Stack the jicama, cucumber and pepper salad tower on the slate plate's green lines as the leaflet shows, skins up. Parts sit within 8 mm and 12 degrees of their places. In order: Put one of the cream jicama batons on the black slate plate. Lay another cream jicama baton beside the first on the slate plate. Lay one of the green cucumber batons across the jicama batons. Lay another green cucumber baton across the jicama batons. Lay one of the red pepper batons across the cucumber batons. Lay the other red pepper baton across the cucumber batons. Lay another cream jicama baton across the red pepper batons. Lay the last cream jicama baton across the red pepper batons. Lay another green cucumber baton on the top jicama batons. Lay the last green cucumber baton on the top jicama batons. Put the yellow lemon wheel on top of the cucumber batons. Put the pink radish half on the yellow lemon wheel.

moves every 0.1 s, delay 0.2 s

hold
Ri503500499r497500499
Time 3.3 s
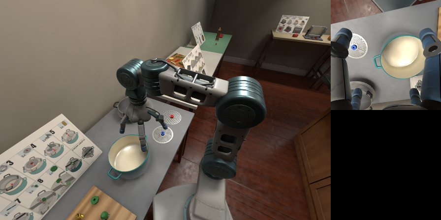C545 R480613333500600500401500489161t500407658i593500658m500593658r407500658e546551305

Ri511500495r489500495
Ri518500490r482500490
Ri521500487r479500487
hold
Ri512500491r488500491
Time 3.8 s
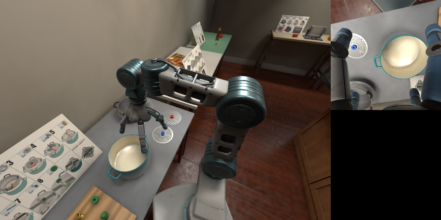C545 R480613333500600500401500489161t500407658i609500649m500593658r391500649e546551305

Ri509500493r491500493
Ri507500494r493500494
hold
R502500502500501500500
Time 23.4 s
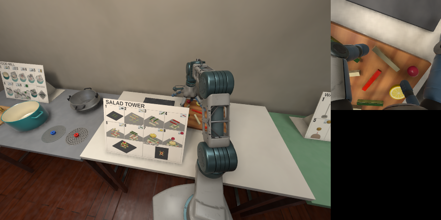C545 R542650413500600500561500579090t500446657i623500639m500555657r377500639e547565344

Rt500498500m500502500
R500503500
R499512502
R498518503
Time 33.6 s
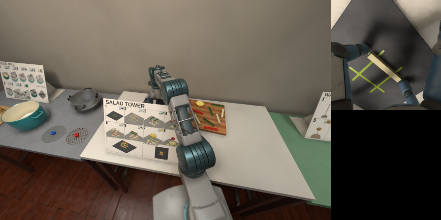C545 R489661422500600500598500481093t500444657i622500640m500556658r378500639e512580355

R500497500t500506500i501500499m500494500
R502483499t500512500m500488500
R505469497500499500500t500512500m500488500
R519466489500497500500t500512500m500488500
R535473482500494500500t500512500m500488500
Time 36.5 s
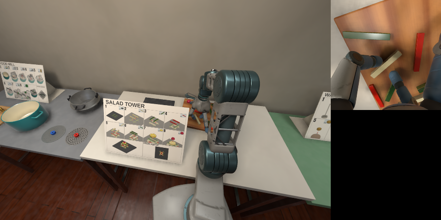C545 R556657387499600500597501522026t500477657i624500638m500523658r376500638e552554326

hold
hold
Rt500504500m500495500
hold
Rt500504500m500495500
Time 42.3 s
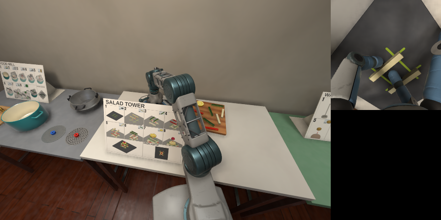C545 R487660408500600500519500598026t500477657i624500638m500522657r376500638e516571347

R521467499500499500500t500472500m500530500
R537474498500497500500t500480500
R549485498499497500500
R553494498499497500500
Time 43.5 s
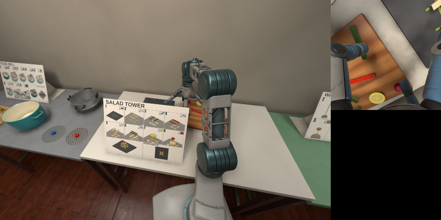C545 R540646406499600500505500600096t500442657i624500638m500557657r376500638e548560337

R554500498500497500500
R554500498500497500500
R554500498500497500500
R552502498500497499500
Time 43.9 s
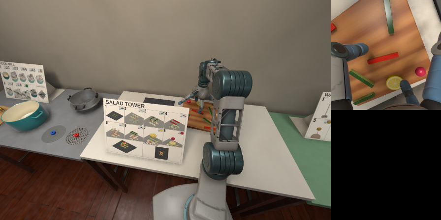C545 R563646405499600500499500600096t500442657i624500638m500557657r376500638e559560336

R545508498500498499500
R535512498500498500500
R519509499500499500500
R507503500
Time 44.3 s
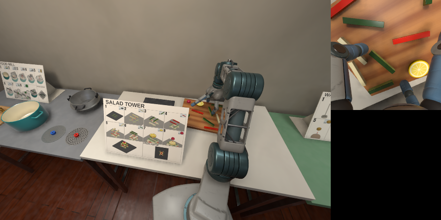C545 R582649404499600500495500600096t500442657i624500638m500557657r376500638e568563337

hold
hold
R496511502
R493521503500501500500
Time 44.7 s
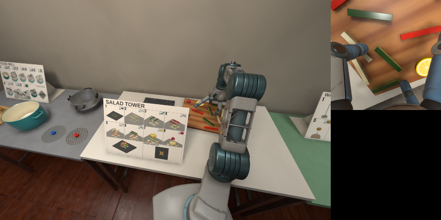C545 R584650404500600500495500600096t500442658i624500638m500557657r376500638e569563337

R494523503
R498516501
R500508500
hold
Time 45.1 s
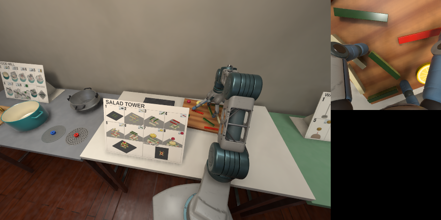C545 R582658405500600500496500600096t500442658i624500638m500557657r376500638e568565340

hold
Rt500506500m500494500
Rt500512500m500488500
Rt500512500m500488500
R500501500t500502500m500497500
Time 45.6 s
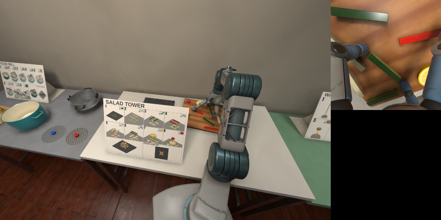C545 R582658405500600500496500600091t500445658i624500638m500555657r376500638e568565340

Rt500503499i497500502m500494499r505500504
Ri495500505r507500506
R500500500t500505499i493500506m500492499
R500494500i493500505r506500505
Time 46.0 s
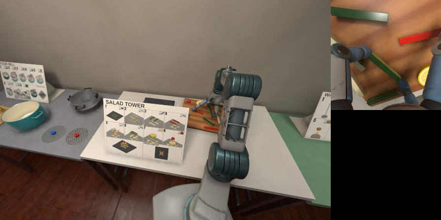C545 R582658405500600500496500600081t500450657i622500640m500550658r379500640e568565340

R500486500i494500504r507500505
R500480500i494500504r507500505
R500479500i494500504r507500505
R500486500
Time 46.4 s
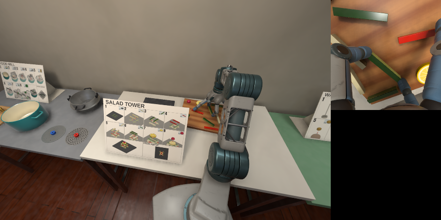C545 R582655405500600500496500600080t500451657i614500646m500550658r387500647e568564339

Ri495500503r503500502
hold
hold
R485497501500501500500
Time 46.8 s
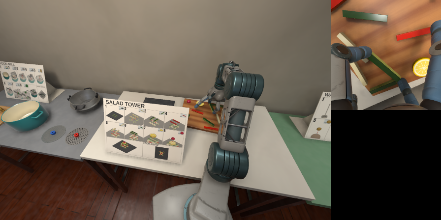C545 R582650405500600500496500600080t500451657i607500650m500550658r393500651e568563338

R469495503
R455496504500502499500e480497500
R449498505500503499500
R447499505500504500500
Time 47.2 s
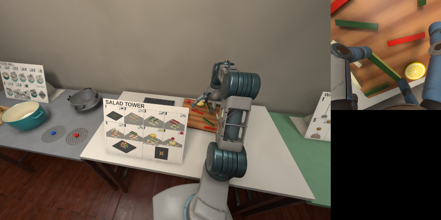C545 R571649407500600500498500600080t500451657i607500650m500550658r393500651e563562338

R444500506500504501500
R444500506500503501500
R446500506500503500500
R446500505500504500500
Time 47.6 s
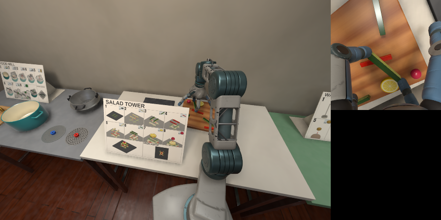C545 R548648409500600500504500600080t500451657i607500650m500550658r393500651e551562340

R445500505500504500500
R445500506500504500500
R446500506500504501500
R445501506500504501500
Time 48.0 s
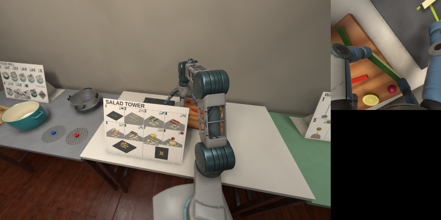C545 R525648412500600500510500600080t500451657i607500650m500550658r393500651e538564343

R446500505500504500500
R445500505500503500500
R446501505501503500500
R448504506501503501500
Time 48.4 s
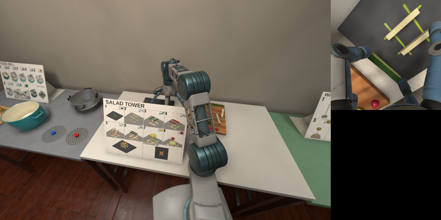C545 R502648414500600499516501599080t500451657i607500650m500550658r393500651e525569347

R452508505500503501500
R466515504
R482520502501500500500
R494517501
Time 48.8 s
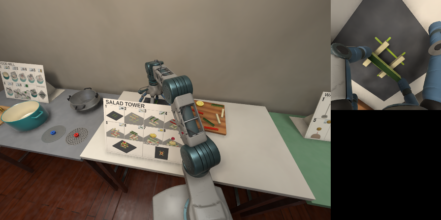C545 R483652416500600499519501598080t500451657i607500650m500550658r393500651e513576351

R498512500t500503500m500494499
Rt500501500m500498500
R501502500t500499500m500501500
Rt500497500m500504500
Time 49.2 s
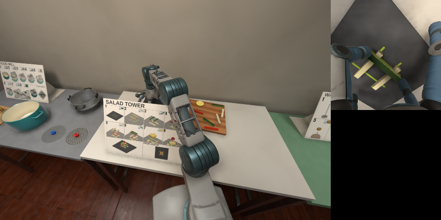C545 R481658416500600500519500598081t500450657i607500650m500550658r393500651e511578352

Rt500495500m500505500
Rt500495500i508500495m500505500r492500495
Ri511500493r488500491
Ri511500492r488500491
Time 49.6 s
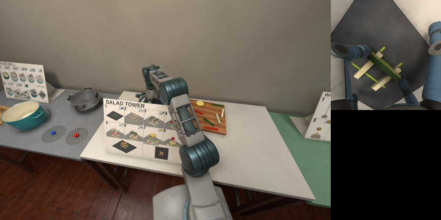C545 R481658416500600500519500598090t500445657i608500650m500554658r391500650e511578352

Ri510500492
Rr494500495
Ri505500496
hold
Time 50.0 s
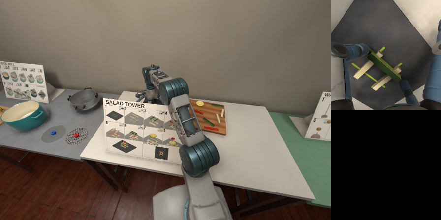C545 R481658416500600500519500598093t500444657i621500640m500556658r379500641e511578352

hold
R502484499500501500500t500499500m500501500r499500499
R507470496
R523471489500504500500t500499500
R538482482499507500500m500501500
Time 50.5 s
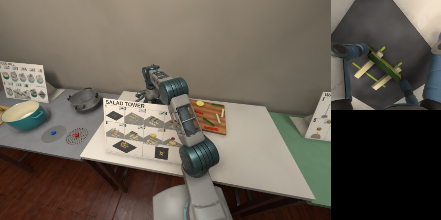C545 R481653416500600500520500598094t500443657i624500638m500556658r377500639e512575350

R547491478499509500500e536473479
R548496476499510500500
R549498476499511500500
R548499477499511500500
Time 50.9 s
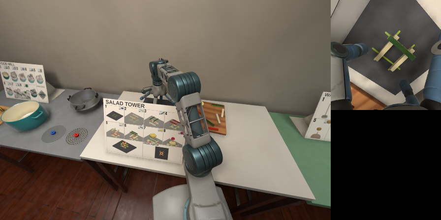C545 R497647408500600501530500595095t500443657i624500638m500557658r376500638e526564342

R548499477499511500500
R548499477500511499500
R548500477500510499500
R547502478499509500500
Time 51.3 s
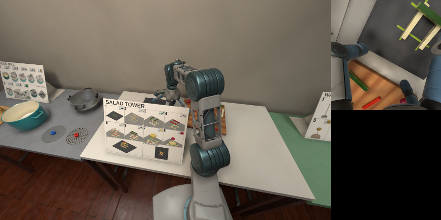C545 R518646398499600500545500589095t500443657i624500638m500557658r376500638e538557331

R541507481499507500500
R532511485499505500500
R517508491
hold
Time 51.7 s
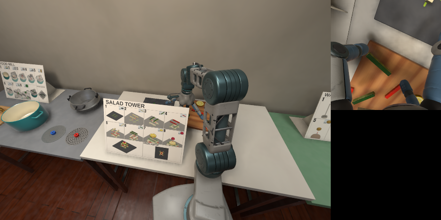C545 R536648390500600501555500583095t500443657i624500638m500557658r376500638e547554324

hold
hold
hold
R500512501500501500500
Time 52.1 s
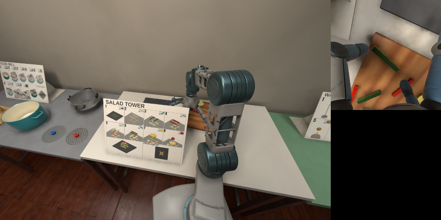C545 R539650388500600500556500583095t500443657i624500638m500557658r376500638e548554323

R499523501
R499523501
R499516501
R499508500
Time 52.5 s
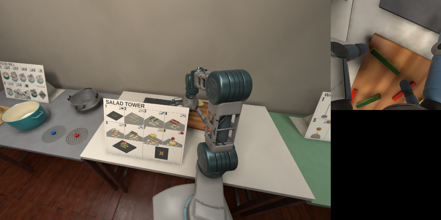C545 R538656388500600500557500582095t500443657i624500638m500557658r376500638e547555327

hold
hold
Rt500506500m500494500
Rt500512500m500488500
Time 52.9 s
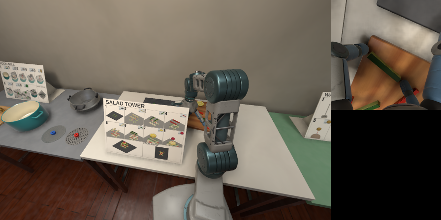C545 R538659389500600500557500582095t500443657i624500638m500557657r376500638e547555328

Rt500512500
Rt500501500m500499500
Rt500503499i498500502m500498499r502500501
Ri495500504m500498499r505500504
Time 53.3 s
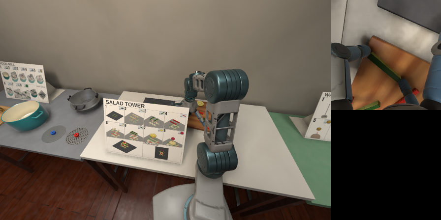C545 R538658388500600500557500582083t500448658i624500638m500550658r376500638e547555328

R501500501i494500505r507500506
R501494501i493500506r507500505
R501486501i493500505r507500505
R500479500t500505500i493500505m500494500r507500505
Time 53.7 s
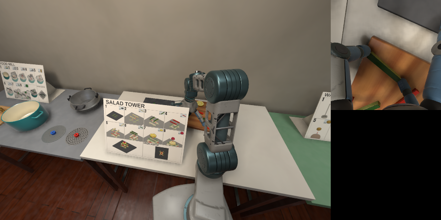C545 R538658388500600500557500582083t500448657i619500643m500550657r382500643e547555327

R500478500i496500503
R500486500i495500504r505500503
Rt500505499m500493499r504500503
Ri499500500
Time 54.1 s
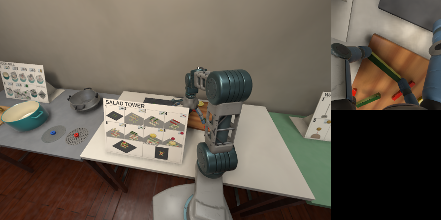C545 R538650389500600500557500582081t500450658i612500648m500550657r389500648e547554324

Rt500504499i504500497
R498500501i503500498m500494499r501500501
R488497507500498499500i498500501
R476495514500494499500i499500501m500493499
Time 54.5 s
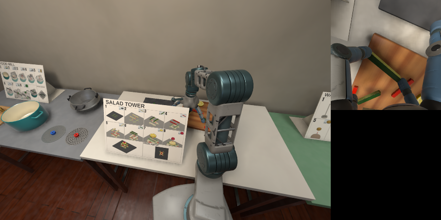C545 R538650389500600500557500582080t500450657i611500648m500550657r392500651e547554324

R464497520500491500500r499500499
R458499523500488500500
R456500525500487500500i502500498
R455500525500486500500i503500498r501500500
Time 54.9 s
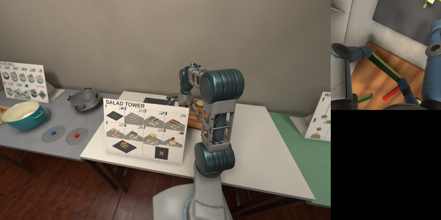C545 R527649395500600500549500587080t500450657i611500649m500550657r392500651e540557331

R455501526501486500500
R455502526501487500500
R457505524501489501500
R462509521501491501500
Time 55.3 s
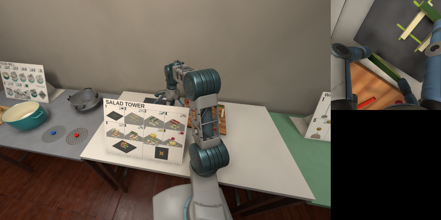C545 R508649406501600500530500595080t500450657i614500647m500550657r393500651e528564342

R476515514501495500500
R488519507501498500500
R497516503
R500511501t500503500m500495499
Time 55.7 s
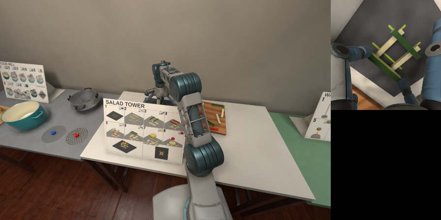C545 R495654413501600500520500598080t500450657i614500647m500550657r393500651e520571349

R500506500t500501500m500498500
Rt500499500m500501500
Rt500497500m500503500
Rt500495500m500505500
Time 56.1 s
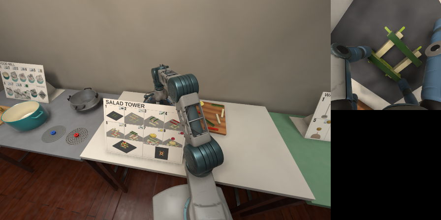C545 R494658414500600500519500598082t500449657i614500647m500550658r393500651e520572350

Rt500495500i505500496m500506500r492500495
Rt500497500i507500495m500504500r487500492
Ri506500495r487500491
Ri506500495r491500493
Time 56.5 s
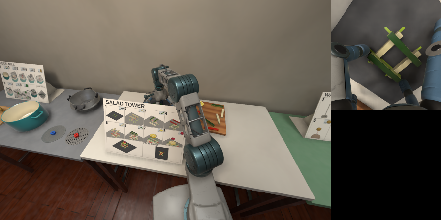C545 R494658414500600500519500598093t500444657i617500644m500556657r386500647e520572349

Rr495500495
Ri503500497r497500497
Rr498500498
hold
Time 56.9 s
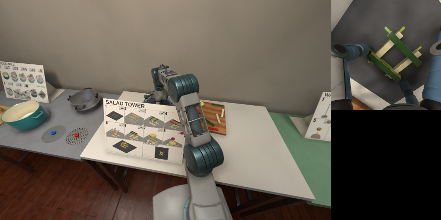C545 R494658414500600500519500598093t500444657i623500639m500556657r378500639e520572349

R500497499t500498500m500501500r499500499
R503484499499499500500
R508471499499496500500
R521472498500490500500m500501500
R533483496500484500500e525489491
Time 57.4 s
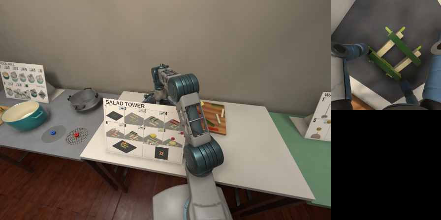C545 R495653414500600500518500598095t500443657i624500639m500557657r376500638e521570348

R537492495500482500500e528491492
R536496495500481500500
R533499495500481500500
R532500496499481500500
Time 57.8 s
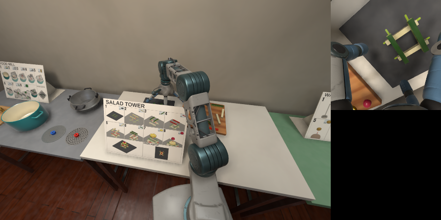C545 R508647412500600500495500600096t500442657i624500639m500557657r376500638e531566344

R532499496499481500500
R531499496500481500500
R530499496500481500500
R531500495500481499500
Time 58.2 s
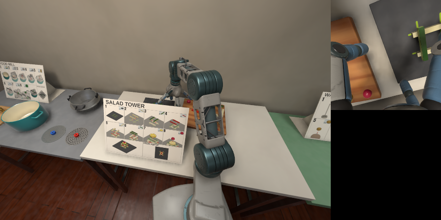C545 R521647410500600500467500594096t500442657i624500639m500557657r376500638e540563341

R531500496500482499500
R531499496500482500500
R532500496499481500500
R533500495499481500500
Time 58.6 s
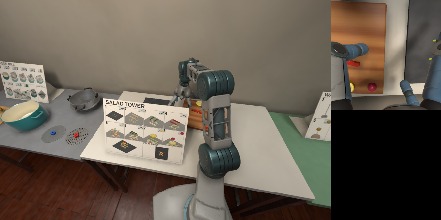C545 R534646408500600500442500582096t500442657i624500639m500557657r376500638e547562339

R534500495500481500500
R536501495500482500500
R535507495500484499500
R531512496500487499500
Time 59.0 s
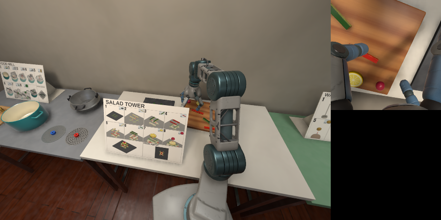C545 R549646406500600500422500562096t500442657i624500639m500557657r376500638e556561337

R518509498500493500500
R507503499
hold
hold
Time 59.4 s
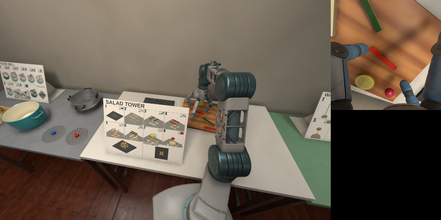C545 R559650405500600500413500549096t500442657i624500639m500557657r376500638e560562336

R501512500
R503523499
R502524499
R501517499
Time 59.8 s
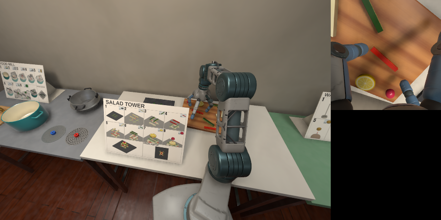C545 R559653405500600500413500549096t500442657i624500639m500557657r376500638e560563338

R500508500
hold
R500502500500499500500t500512500m500488500
hold
